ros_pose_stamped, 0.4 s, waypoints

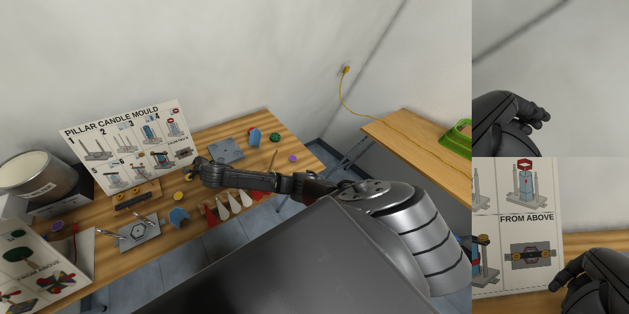R 511 -32 92, 31 54 -79, 87 -50 0, 36, tips 13 6 105, 13 72 105, 5 37 62, -8 34 56, -18 33 50. L 511 327 524, 91 -37 17, -39 -91 11, 81, tips 13 10 103, 18 -89 104, 3 -89 105, -11 -90 102, -24 -88 86. Base. Head -27 54. Camera 118 -33 655, 53 -27 -81, -46 -89 0
right_pose: {position: {x: 0.5105, y: -0.0317, z: 0.0923}, orientation: {x: -0.818, y: -0.473, z: -0.283, w: 0.164}}
right_gripper: {position: 0.0360}
right_thumb: {thumb_x: 0.0128, thumb_y: 0.0060, thumb_z: 0.1049}
right_index: {index_x: 0.0128, index_y: 0.0724, index_z: 0.1050}
right_middle: {middle_x: 0.0053, middle_y: 0.0368, middle_z: 0.0625}
right_ring: {ring_x: -0.0085, ring_y: 0.0336, ring_z: 0.0556}
right_little: {little_x: -0.0183, little_y: 0.0331, little_z: 0.0496}
left_pose: {position: {x: 0.5109, y: 0.3269, z: 0.5235}, orientation: {x: 0.638, y: -0.086, z: 0.742, w: 0.188}}
left_gripper: {position: 0.0806}
left_thumb: {thumb_x: 0.0126, thumb_y: 0.0103, thumb_z: 0.1033}
left_index: {index_x: 0.0178, index_y: -0.0890, index_z: 0.1043}
left_middle: {middle_x: 0.0033, middle_y: -0.0895, middle_z: 0.1053}
left_ring: {ring_x: -0.0106, ring_y: -0.0901, ring_z: 0.1021}
left_little: {little_x: -0.0236, little_y: -0.0879, little_z: 0.0857}
base: {forward: 0.0000, left: 0.0000, turn_left: 0.000}
head: {pan: -0.480, tilt: 0.935}

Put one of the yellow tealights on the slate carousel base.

right_pose: {position: {x: 0.5172, y: -0.0338, z: 0.0514}, orientation: {x: -0.818, y: -0.473, z: -0.284, w: 0.163}}
right_thumb: {thumb_x: 0.0128, thumb_y: 0.0058, thumb_z: 0.1049}
right_index: {index_x: 0.0128, index_y: 0.0732, index_z: 0.1058}
right_middle: {middle_x: 0.0053, middle_y: 0.0368, middle_z: 0.0626}
right_ring: {ring_x: -0.0085, ring_y: 0.0336, ring_z: 0.0557}
right_little: {little_x: -0.0181, little_y: 0.0332, little_z: 0.0496}
left_pose: {position: {x: 0.5110, y: 0.3268, z: 0.5236}, orientation: {x: 0.638, y: -0.086, z: 0.742, w: 0.188}}
base: {forward: 0.0001, left: 0.0001, turn_left: 0.000}
